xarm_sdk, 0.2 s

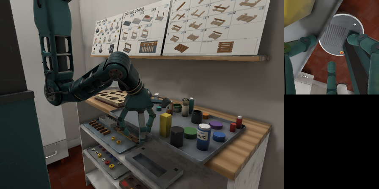R 182 -232 19, 0 0 -100, -97 24 0, 69, tips 0 -41 152, 37 21 152, -38 22 152. Camera -217 -525 287, 79 55 -25, 57 -82 -1
arm.set_servo_cartesian([181.9, -232.2, 19.4, 180.0, -0.2, -103.8])
arm.set_gripper_position(395)
arm.move_thumb(0.0, -41.5, 152.0)
arm.move_index(37.2, 21.5, 152.4)
arm.move_middle(-37.7, 21.8, 152.3)

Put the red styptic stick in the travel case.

arm.set_servo_cartesian([182.2, -232.2, 20.5, 180.0, -0.2, -103.7])
arm.set_gripper_position(390)
arm.move_thumb(0.0, -39.7, 151.6)
arm.move_index(36.3, 20.9, 152.4)
arm.move_middle(-36.8, 21.1, 152.3)
